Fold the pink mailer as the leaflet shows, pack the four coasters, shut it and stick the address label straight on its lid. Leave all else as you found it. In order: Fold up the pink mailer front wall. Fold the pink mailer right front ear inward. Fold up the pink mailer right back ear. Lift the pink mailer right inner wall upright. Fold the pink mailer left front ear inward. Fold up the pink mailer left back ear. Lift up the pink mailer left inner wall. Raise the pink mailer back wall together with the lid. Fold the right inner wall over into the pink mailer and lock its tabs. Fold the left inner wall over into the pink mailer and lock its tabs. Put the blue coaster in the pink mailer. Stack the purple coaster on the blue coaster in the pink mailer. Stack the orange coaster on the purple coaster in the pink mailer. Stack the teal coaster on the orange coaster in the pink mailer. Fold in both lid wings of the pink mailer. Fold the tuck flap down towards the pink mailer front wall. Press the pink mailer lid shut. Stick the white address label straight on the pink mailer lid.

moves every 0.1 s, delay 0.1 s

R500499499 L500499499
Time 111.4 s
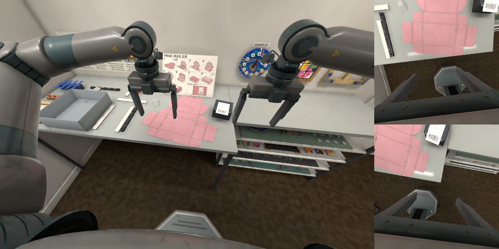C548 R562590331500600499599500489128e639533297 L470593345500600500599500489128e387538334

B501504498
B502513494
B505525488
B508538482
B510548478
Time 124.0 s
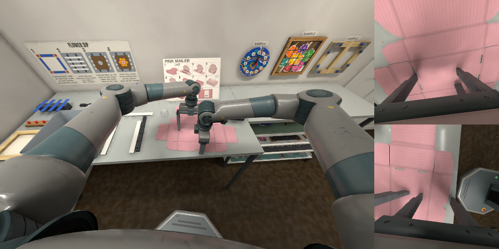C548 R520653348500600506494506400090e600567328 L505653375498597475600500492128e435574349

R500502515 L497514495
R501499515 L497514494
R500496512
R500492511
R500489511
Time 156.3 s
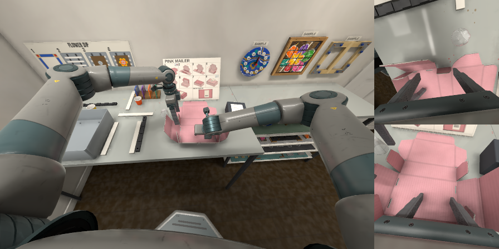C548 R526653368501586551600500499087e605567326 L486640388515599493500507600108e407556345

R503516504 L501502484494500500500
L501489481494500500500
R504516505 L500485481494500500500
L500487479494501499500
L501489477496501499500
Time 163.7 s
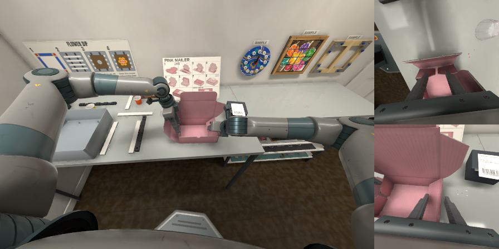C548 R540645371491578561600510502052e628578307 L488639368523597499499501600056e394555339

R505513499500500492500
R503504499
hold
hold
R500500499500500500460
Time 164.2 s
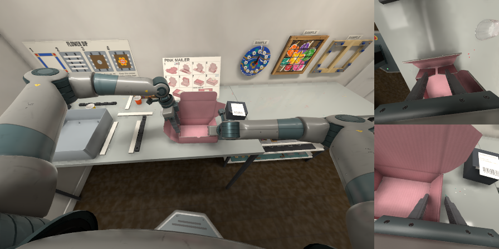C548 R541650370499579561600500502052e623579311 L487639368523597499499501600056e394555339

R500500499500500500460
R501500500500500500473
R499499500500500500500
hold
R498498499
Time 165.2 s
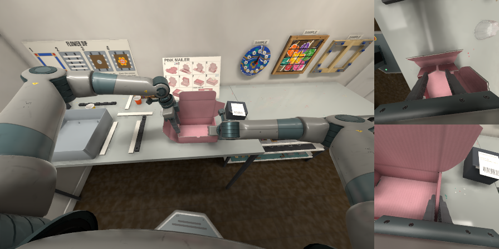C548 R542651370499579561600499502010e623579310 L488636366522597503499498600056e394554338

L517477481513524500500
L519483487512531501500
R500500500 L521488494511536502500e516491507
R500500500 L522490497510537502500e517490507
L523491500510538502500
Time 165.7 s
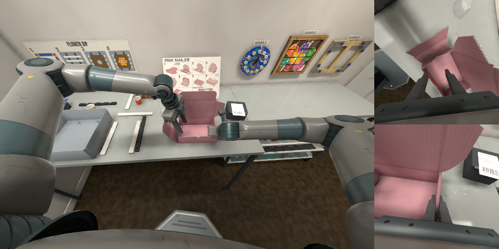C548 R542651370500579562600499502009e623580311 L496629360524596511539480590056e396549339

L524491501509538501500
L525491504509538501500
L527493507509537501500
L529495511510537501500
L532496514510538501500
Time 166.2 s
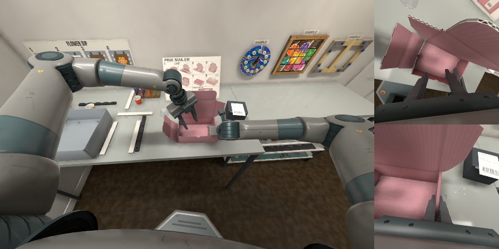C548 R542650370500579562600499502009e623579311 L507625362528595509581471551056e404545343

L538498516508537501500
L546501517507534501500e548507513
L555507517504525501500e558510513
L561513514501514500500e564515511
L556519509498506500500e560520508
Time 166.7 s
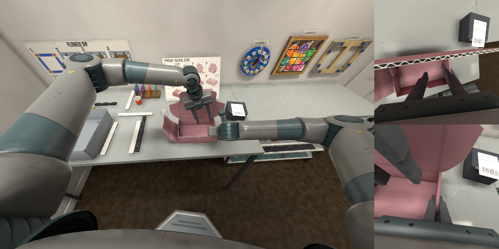C548 R542651370500579562600499502009e623580311 L526627370530595504595470503056e421548347

L546521506e550519504
L529517503
L513510501
hold
hold
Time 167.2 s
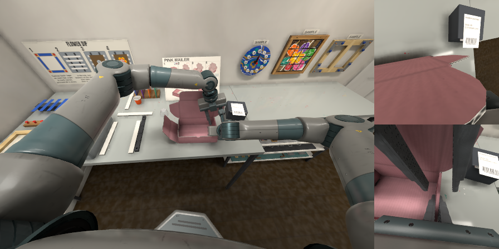C548 R541651370499579562600499502009e622579311 L541633372530595501595470501056e440554349

hold
hold
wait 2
R500498499 L498499498
hold
hold
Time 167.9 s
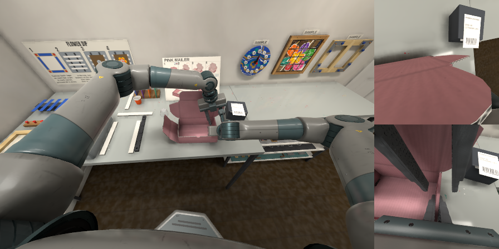C548 R542651370500579562600499502009e623579311 L541633372530595501595470501056e440554349

hold
L500501499500500499460
L500503499500500499460
L500505499499500500460
R499499499 L500506500
R499501498 L499509499
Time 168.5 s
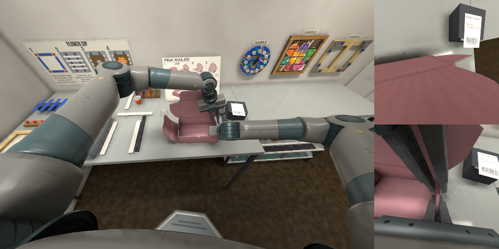C548 R542650370500579562600499502009e623579311 L541634372531595501595469501014e440555349

R499504497 L497512499
R499504496 L496515499
R499504496 L495517499
R500507495500500500500 L494522499500499500500
R500509494 L493527499
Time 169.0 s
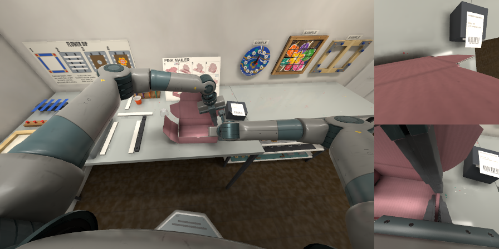C548 R542652371499579562600499502009e623580311 L542637372532595501595468501000e439557350

L493527499
R500508494 L493527499
R500504496
R500499498
R500498499
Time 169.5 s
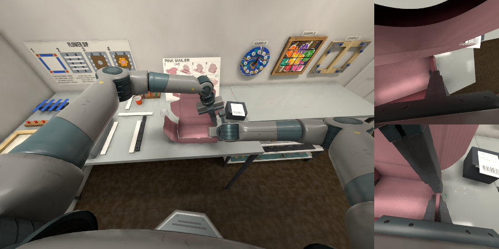C548 R542652371499578563600499502009e623581312 L542637373535594501594465502000e438559351

hold
hold
hold
hold
R500501497 L493529499
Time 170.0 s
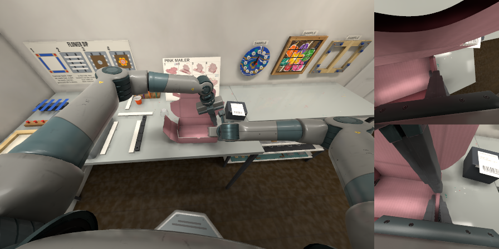C548 R542652371500578563600499502009e623581312 L542637373535594501594465502000e437559351

R500504496 L493532499
R500508494
R500512493 L493532499
R500513492
R500512493
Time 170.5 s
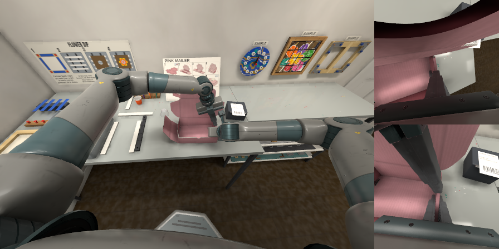C548 R542652372500578563600499502009e623581312 L542638374536593501593464502000e438560351

R500506496
R500500498
R500498499
hold
hold
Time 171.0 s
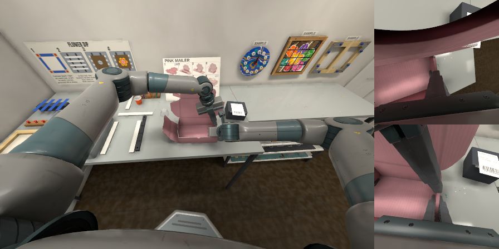C548 R542652372500578563600499502009e623581312 L542637374536593501593464502000e437559351

L493531499
hold
hold
hold
hold
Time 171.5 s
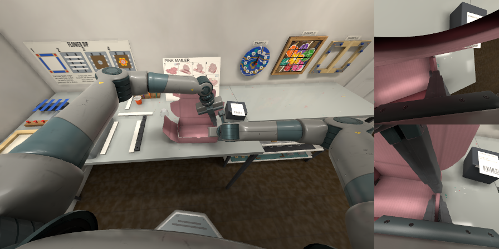C548 R542652372500578563600499502009e623581312 L542638374536593501593464502000e437559351

hold
L494519499
L495506499
L495493499
L492479497501500504500
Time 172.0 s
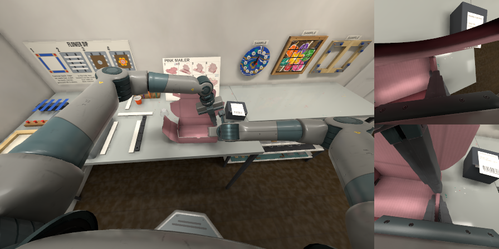C548 R542652371499578563600499502009e623581311 L541637373535594501594465502000e437559350

L478466492503500502500
R499499497 L461461487505500501500
L446465487505500501500e446471493
L438471489505500501500e440474489
L435477493504500501500
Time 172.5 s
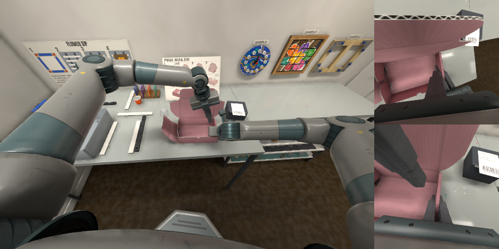C548 R542651370499579561600500502009e623580310 L530625369532595505595468500000e426548348

L434481494
L433485496502500500500
L432488498
L431494499502500500500e440499472
L431500500501499501500
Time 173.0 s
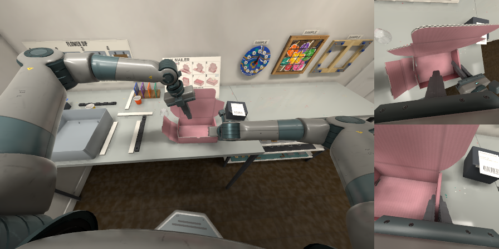C548 R542651370499579561600500502009e623580310 L501617367531594510595468499000e398543340

L432506500501498501500
L433510501501498501500
L433513502501498500500
L437514502501498500500e456509464
L456510501501498500500e473506476
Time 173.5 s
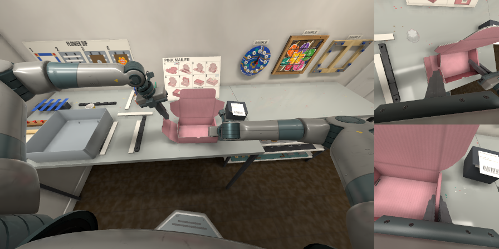C548 R542651370499579561600500502009e624580310 L471619368531594513595469500000e373545325

L478504500
hold
hold
hold
hold
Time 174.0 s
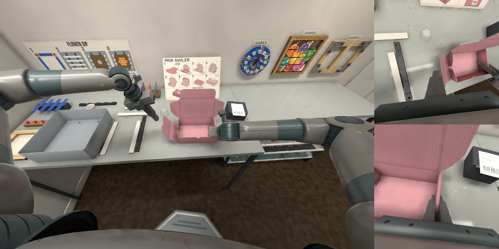C548 R542652370499579562600500502009e624580310 L460622369531594514595468502000e365547318

hold
L501499499
L502499499
hold
hold
hold
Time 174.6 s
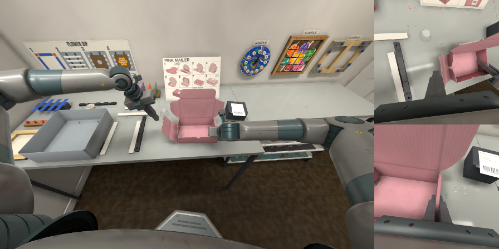C548 R542652370499579562600500502009e624580310 L460622369531594514595469502000e365547318

L496514499502499497540
L493529499504499493540
L492540499505498489540
L497540500506498487515
L509537500507497486500
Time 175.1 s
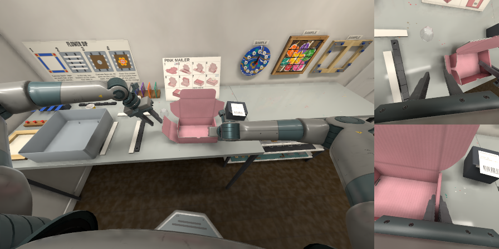C548 R542652370499579562600500502009e624580310 L458632369539590519592460502052e361553315

L521533500507496486500
L533525500508495482500
L541515500510494478500
L544503499511492477500
L544495497510492481500
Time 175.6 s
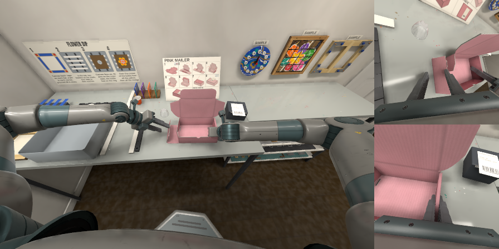C548 R542652370499578562600500501009e623581310 L469644370559574533578437502052e358567309

L538487497510492489500
L530485498509492499500
L532485498508493508500e528522524
L536490498508494516500e544515542
L540496498507495520500
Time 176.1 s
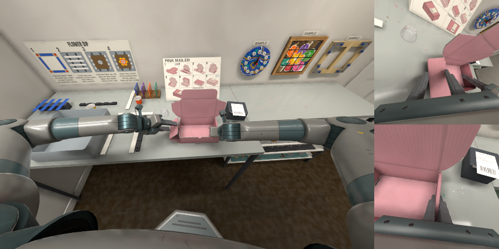C548 R544651371501578562600498501009e625580311 L480637370556565551576434501053e362581310

L540504499506496522500
L533514499504497525500
L523525498503498528500
L511536498501499529500
L502545498498500527500
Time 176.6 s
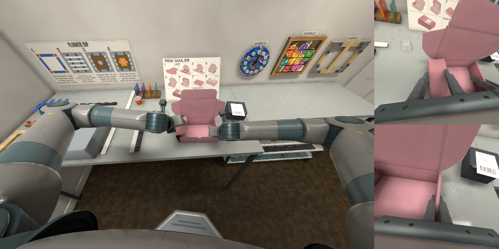C548 R543651372501578562600498501009e623580312 L490633371522574564596470501051e388581333

L497554498495500522500
R499501502500500500500 L501498502500500496500
L498501502500500499500
L498502502500500500500
hold
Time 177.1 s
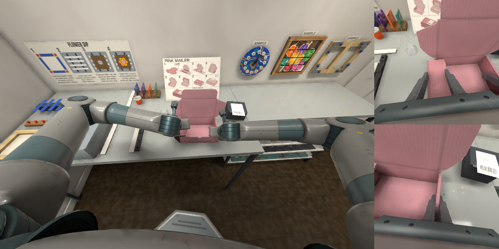C548 R544652371500578562600499501009e624580311 L490636371507574567599488502052e401580340

L500502499
L500499497497501498500
L499488497491502498500
L497475498484503498500
L490458500475504497500
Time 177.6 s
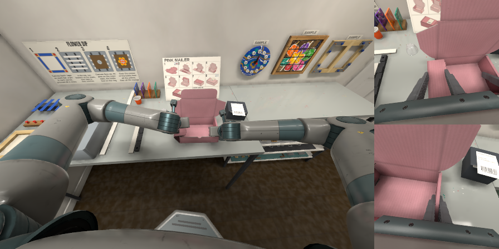C548 R543651371500578562600499501009e624580310 L489634370508578562599488502052e400579339

L481453499470505494500
L465464498471506490500
L450483497475506487500
L439500497478505486500
L441507497482504487500
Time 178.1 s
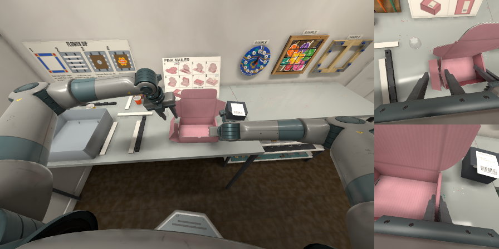C548 R543651371501578562600499501009e624580310 L476620370522594526597477501052e382564332

L460506497488502491500
R501500499
hold
hold
hold
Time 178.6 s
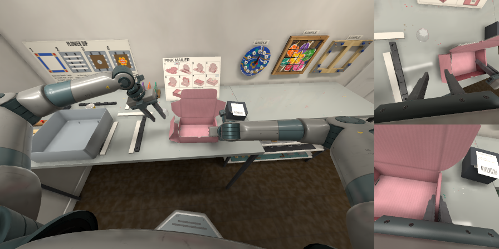C548 R543651371501578562600499501009e624580310 L463622369532594512594467502052e367565320

L508506500504499494540
L517512501507498488540
L523516501509497483533
L524516502509497482500
L521518501509496481500
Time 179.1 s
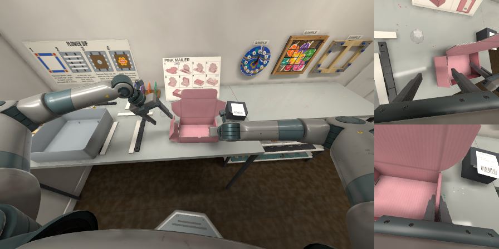C548 R544651371501578562600499501009e624580310 L469627370544587520589454502096e365570316

L519520500508496481500
L517522499507496480500
L518522499506496481500
L520522499505495483500
L523520499505495486500
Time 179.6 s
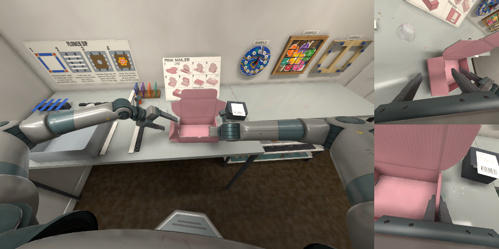C548 R544651371501578562600498501009e624580310 L477636371565569532572431501096e360582307

L525512498505495489500
L525503498506495492500
L524494498505494493500
L522490499504495494500
L520490500503496495500
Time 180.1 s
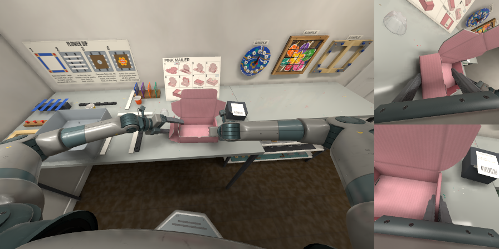C548 R544651371501578562600499501009e624580310 L487639371572555542561421500096e363595304

L518491500503497497500
L513495499502498498500
hold
hold
hold
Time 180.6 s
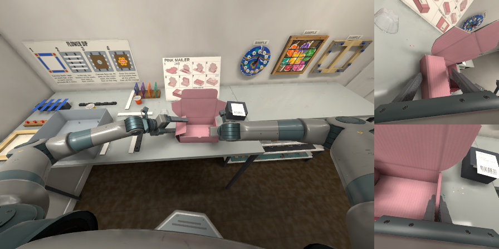C548 R544652371501578562600498501009e624580310 L492637371572552546558419500096e367601304

L500503498502498509460e509501509
L499506498504495518460
L500505499505495523460
L502502499505495522485
L503501499504497521500
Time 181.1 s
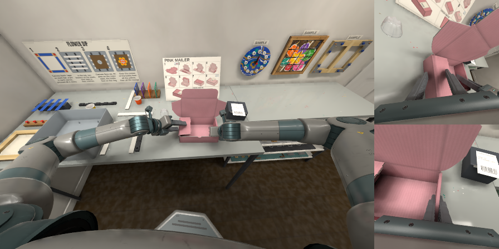C548 R544652371501578562600499501009e624580310 L492639371559562552573432500052e371603308

L503502498503497521500
L503503499503498521500
L503504499504498521500
L502505499504498520500
L501506498504499521500
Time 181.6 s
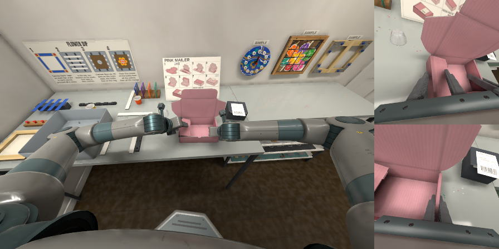C548 R544652371501578562600498501009e624580310 L493640371535574558590457500052e385603320

L498510498503499523500
L495516498502499526500
L491523499501499526500
L489525499500500523500e529493517
L491519499500500515500e517493511
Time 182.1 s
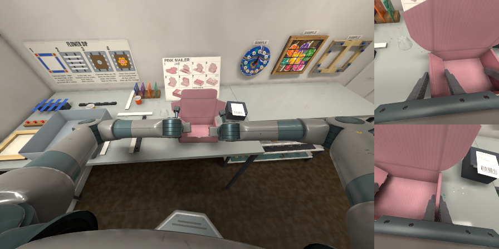C548 R543652371501578562600499501009e623580310 L492647370507578562600491500052e402602330

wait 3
L499499499
hold
hold
L498500500
hold
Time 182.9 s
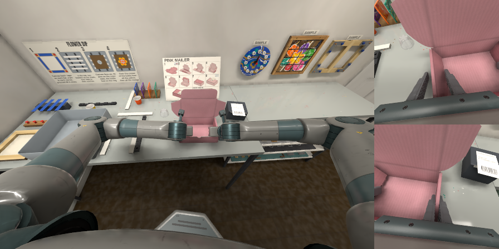C548 R543652371500578562600499501009e624580310 L490651370500579562600500500052e406600332

hold
hold
hold
R500498499500500499517 L500499499500500500460e501496502
R500495499498500499500 L500499499500500500460e501492504
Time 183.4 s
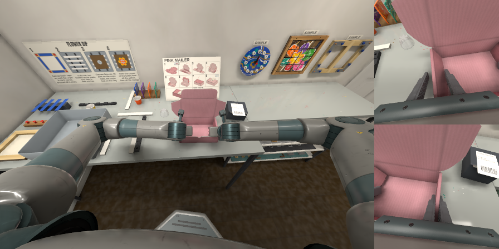C548 R543652371501578562600499501010e624580310 L490651370500579562600500500052e406600332

R499485502492500500500 L499499499500500500460e501488506
R499473505483501500500 L499499498500500500490e501488506
R499460506476501501500 L499498499500500500494e501492504
R496453504471501501500
R480453499471500504500 L500499499
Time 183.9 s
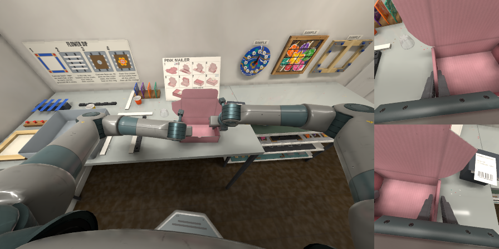C548 R544642372501589545600499500026e622571314 L490651370500579562600500500009e405596334

R461459495474498508500
R444470491478498511500
R435480491483498513500
R430490493487498513500
R429497496490498513500
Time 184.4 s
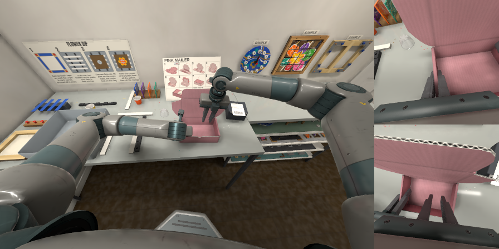C548 R524628371488599511599512501026e609559323 L490651370499579562600500500009e406596334

R429502500492499512500
R431506502494500511500
R441512503496500509500
R455517503498500506500
R473514502499500504500
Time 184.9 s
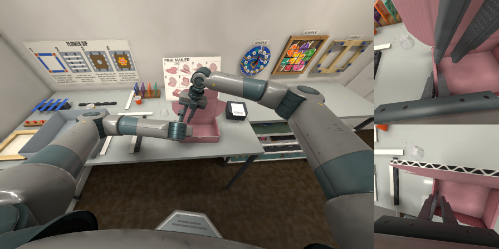C548 R495630372472596500596528500026e590566330 L490651370500579562600500500009e406596334

hold
hold
hold
hold
hold
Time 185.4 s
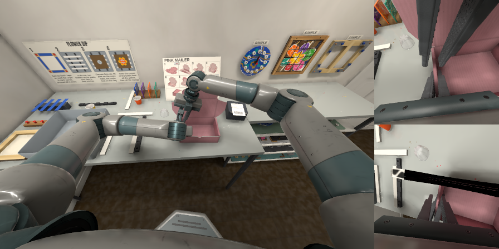C548 R490633372470595500595530500026e585569331 L490651370500579562600500500009e406596334

hold
R502499498 L501498499
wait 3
R500499499
hold
R500500499500500500474
